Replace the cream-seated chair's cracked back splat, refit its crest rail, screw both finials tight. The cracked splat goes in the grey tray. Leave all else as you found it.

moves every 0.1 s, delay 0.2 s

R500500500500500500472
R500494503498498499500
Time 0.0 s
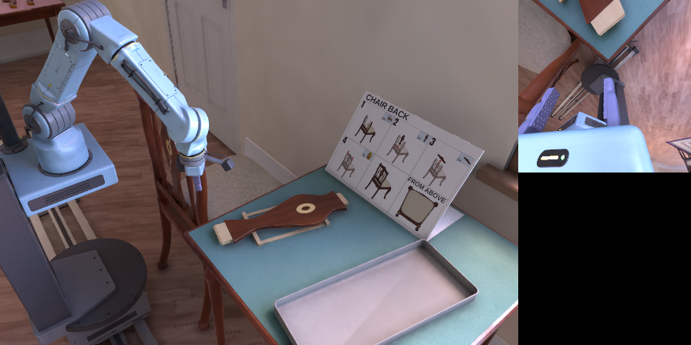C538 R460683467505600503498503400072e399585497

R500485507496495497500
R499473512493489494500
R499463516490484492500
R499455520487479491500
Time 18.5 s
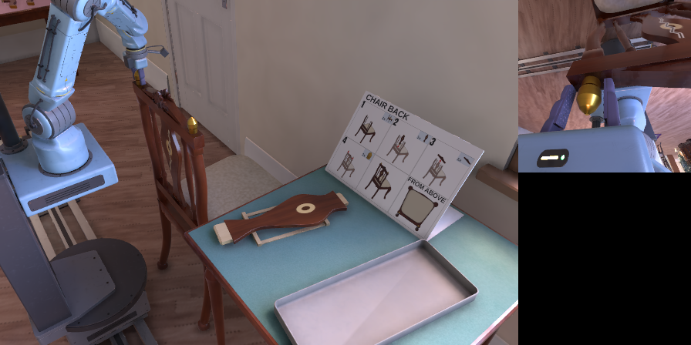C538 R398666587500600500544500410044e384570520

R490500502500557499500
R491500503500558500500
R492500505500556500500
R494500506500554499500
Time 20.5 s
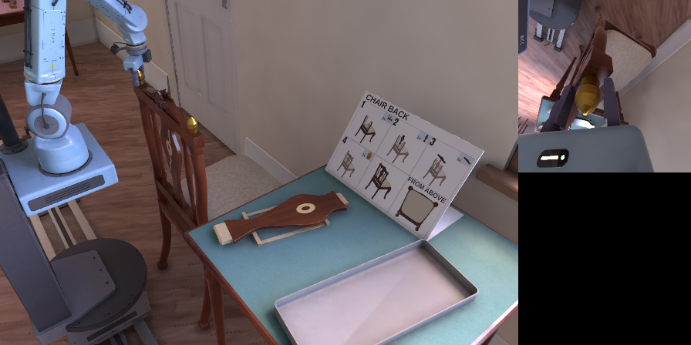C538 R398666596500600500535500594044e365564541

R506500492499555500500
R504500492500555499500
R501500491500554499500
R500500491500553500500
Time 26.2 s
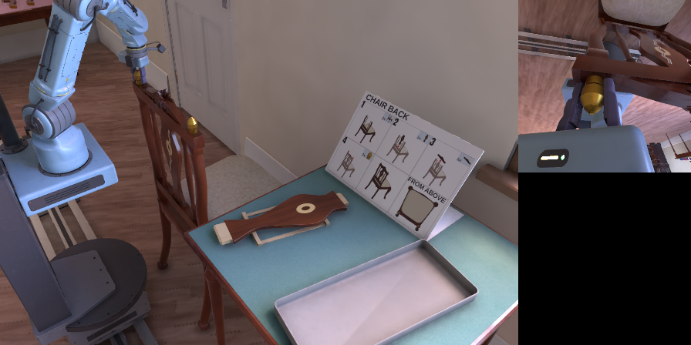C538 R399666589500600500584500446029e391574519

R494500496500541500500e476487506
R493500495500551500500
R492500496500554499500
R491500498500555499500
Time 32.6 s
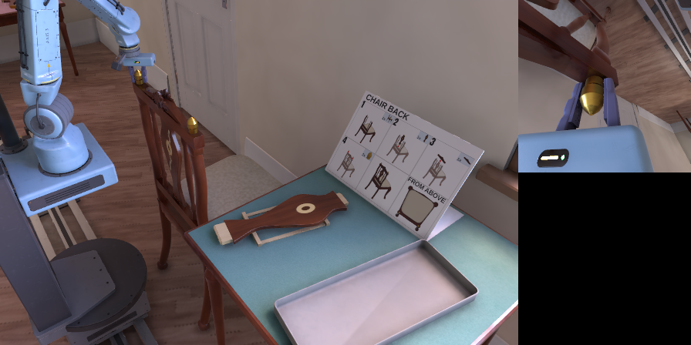C538 R392666591500600500400500495028e361563536

R504499496500451501500e505501493
R504499496500450501500e509501492
R505499497500450501500e511502492
R506499498500448501500e514503491
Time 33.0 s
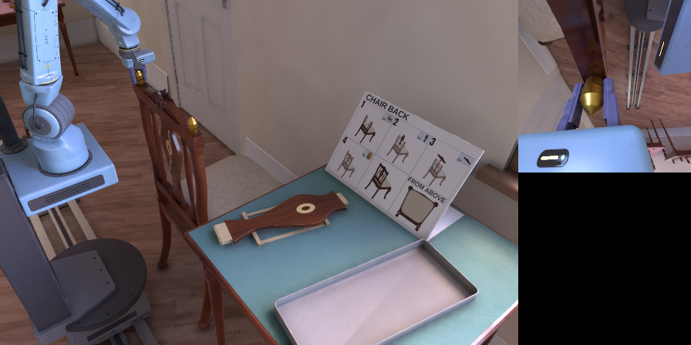C538 R394666588501600500437501423028e362563533

R506499499499447501500e518504490
R506499500499446501500e524506488
R506499502500445501500
R506499503500444501500
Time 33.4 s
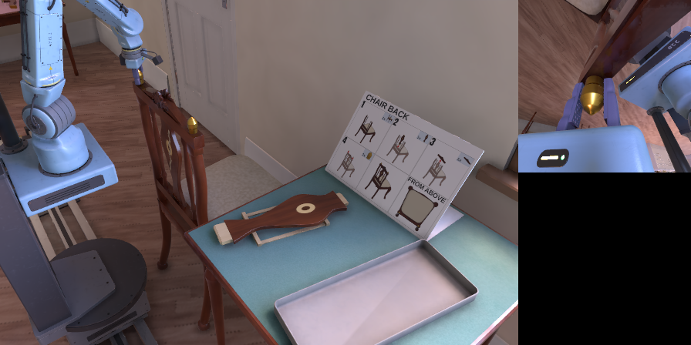C538 R396666588501600500510500400028e370565529

R505499504500450501500e537515483
R503499504500460501500e544520480
R502498503500474501500e538519483
R501496501500489500500e520511489
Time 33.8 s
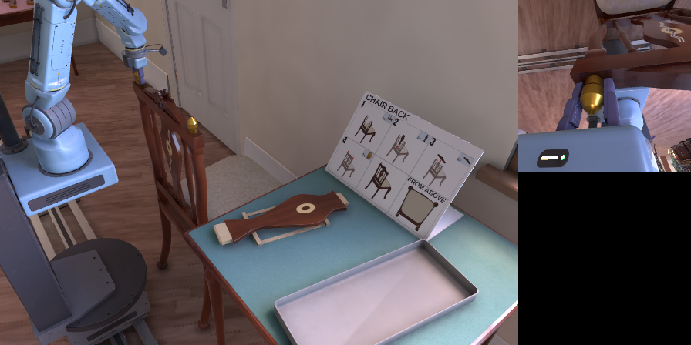C538 R399666589501600500577500436028e386571521

Re507505495
hold
R500499500
hold
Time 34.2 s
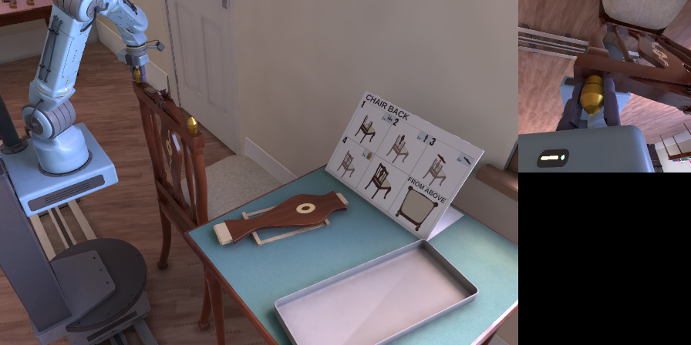C538 R399664589501600500586500450028e391574518

hold
R500495501e502501497
R500486501e505503491
R505481501502505498500e506505486
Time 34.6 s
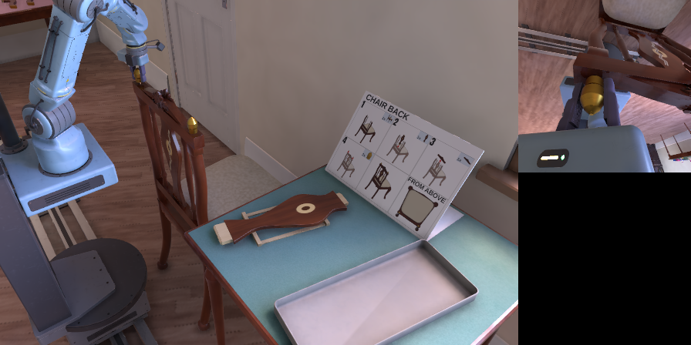C538 R399664589500600500586500450028e391574518

R514481503505512496500e503504485
R521483506509520493500e492498489
R525485509512527491500e481491493
R526485510515531491500e476489496
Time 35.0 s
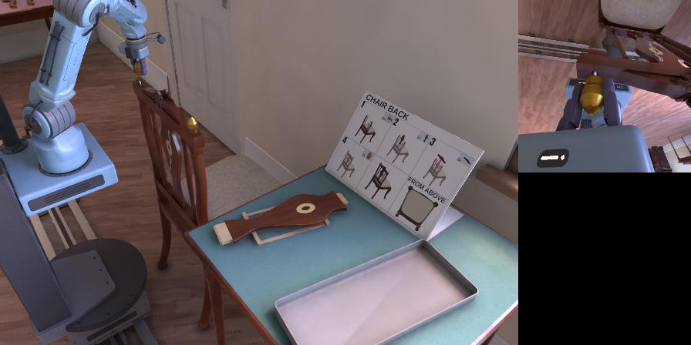C538 R403656590505600505579499439028e391575512

R526484510517532492500e472487499
R525484510518532493500e468485503
R524484510520531495500e468486506
R521487509520530496500e470488508
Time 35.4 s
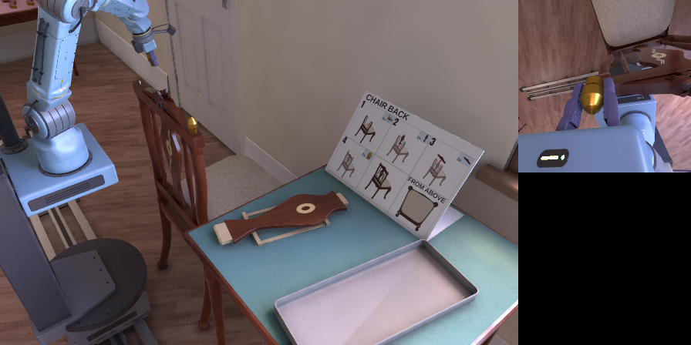C538 R415649594523595521544509411028e380570511

R515491506518527498500e472489510
R508496504513518499500
R503498501506508500500
R501500499501502500500
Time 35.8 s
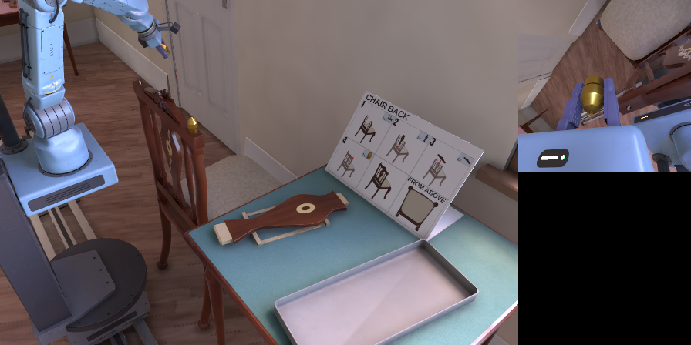C538 R422644598538586533505534406028e369565515

R500500500
hold
B500496500
B500486500
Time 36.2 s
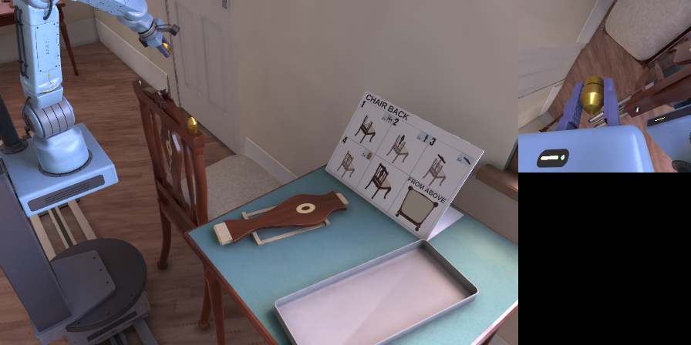C538 R423644598539585534502536407028e368565516

B500472500
B500459499
B501450499
B501445500
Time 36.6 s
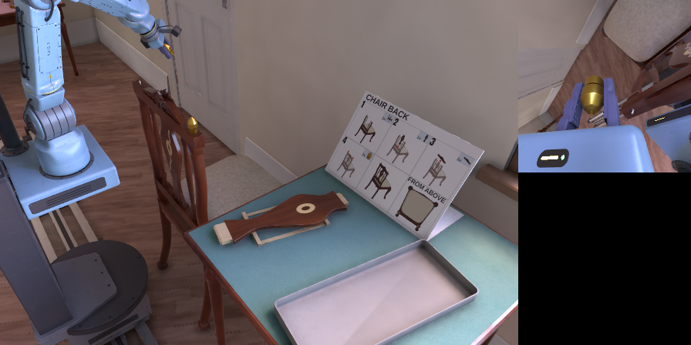C538 R427644591540585534502536407028e374565507

R500500500 B500442500
B500443499
B501448499
B501457500
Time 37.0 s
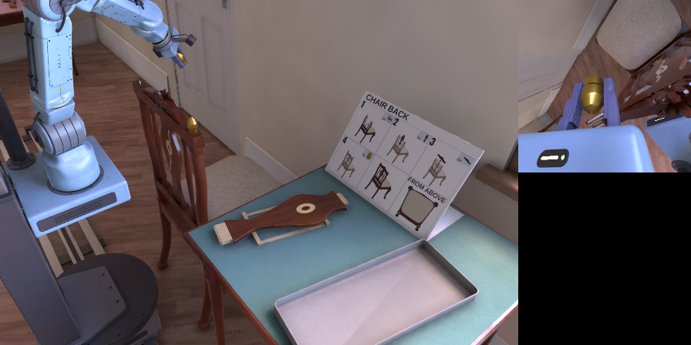C538 R442644571539585534502536407028e389565486

B500468500
B500481500
B500493498
B500500491
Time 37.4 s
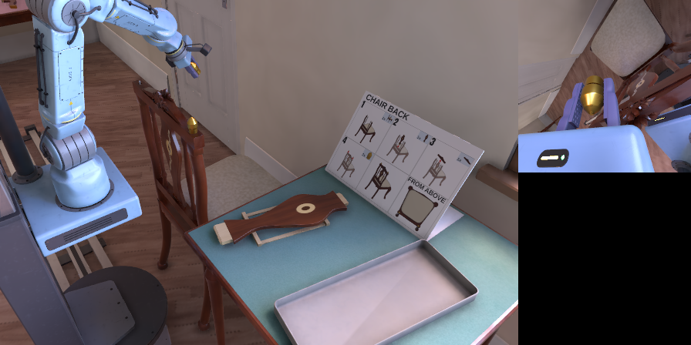C538 R453644556539585534502536407028e398565474

B500502479
B500501465
B500499453
B500499443
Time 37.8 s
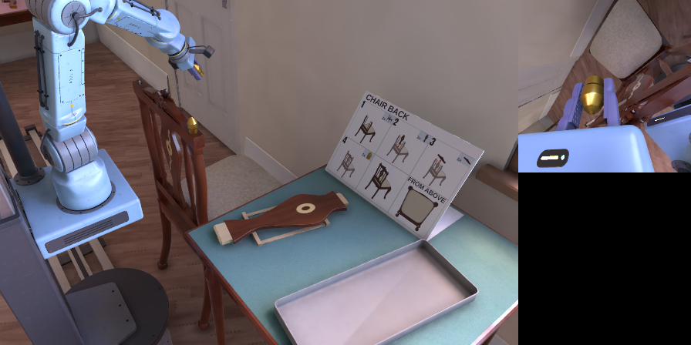C538 R456644552541585532498536407028e398565472

B500499435
B500500429
B500500427
B500500426
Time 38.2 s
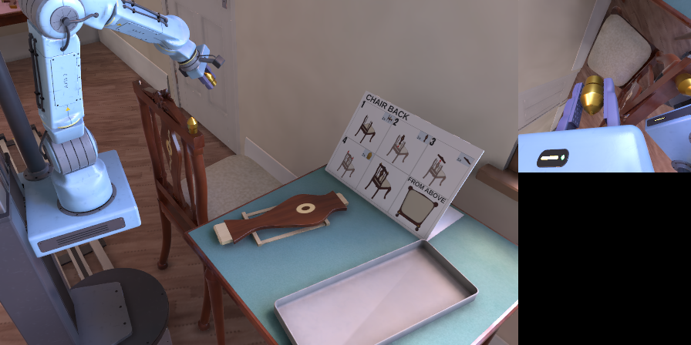C538 R466644536545585525484536408028e397565467

B500500427
B500500431
B500500437
B500500446
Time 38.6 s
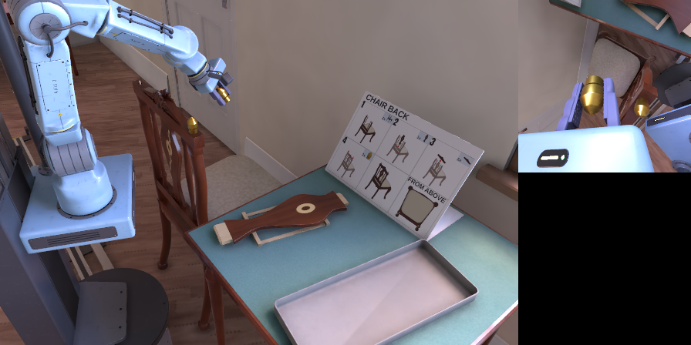C538 R478644508550585513461536415028e392565457

B500500457
B500500469
B500500483
hold
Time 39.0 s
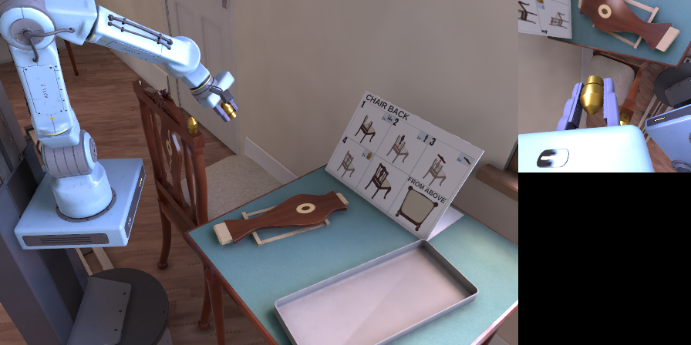C538 R481644489552585506449536422028e389565453

hold
R504506496505503503500 B500500500
R508515490510508506500
R512525483514514509500
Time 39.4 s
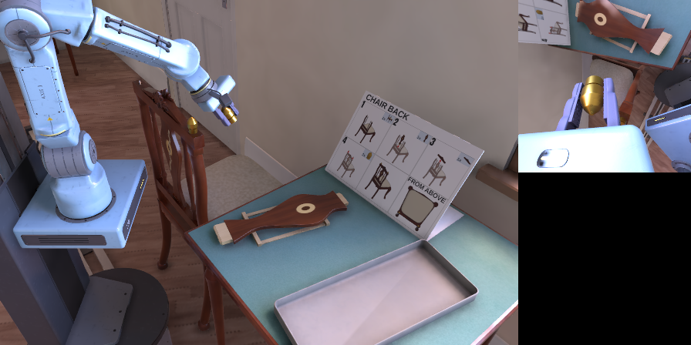C538 R481644487551586505447536423028e390566451

R513532480516520512500
R513537476517526514500
R512540474515530515500
R510540475512531515500
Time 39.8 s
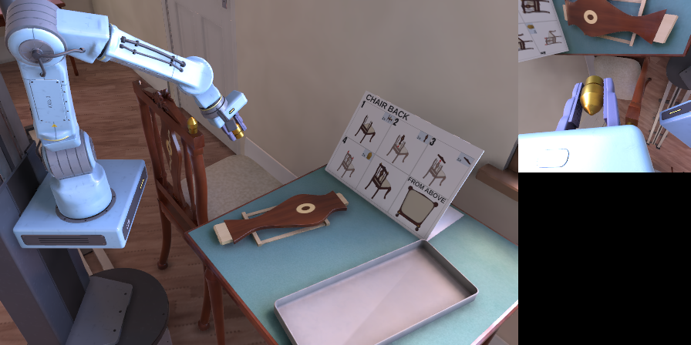C538 R486657479539591513424540449028e403573440

R511541475509532514500
R511541477507533513500
R513542479506534513500
R515542480506534512500
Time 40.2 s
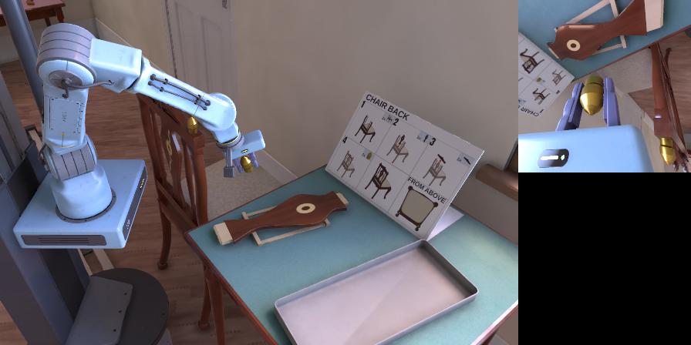C538 R492675468525596515403526497028e418581435

R516541481505534512500
R516541481502535512500e535527500
R516542481500536511500
R514542479497534510500
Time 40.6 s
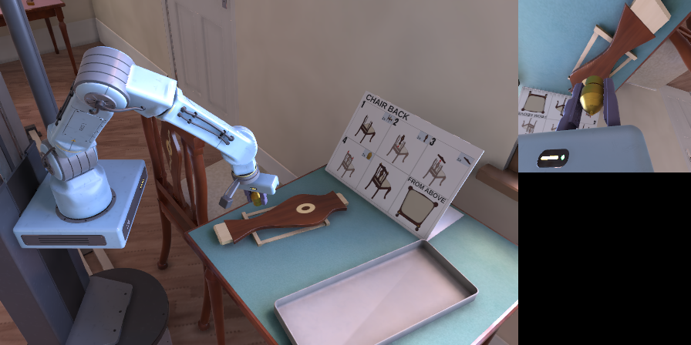C538 R498694459513598513413505548028e434593434

R512539479494529509500
R508531482493522506500
R505522486493515504500
R502510493496508502500
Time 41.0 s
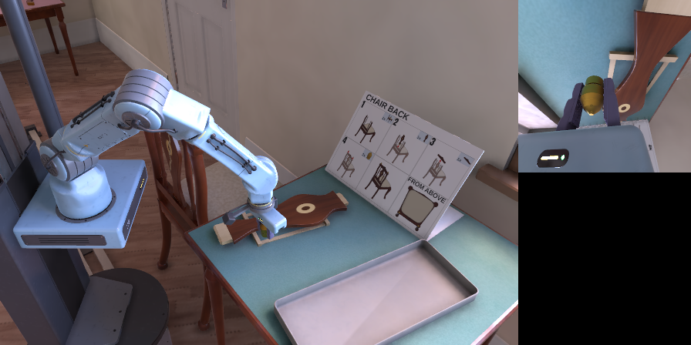C538 R504712450502600505445497584028e447604438

hold
hold
R500499500
R500500500
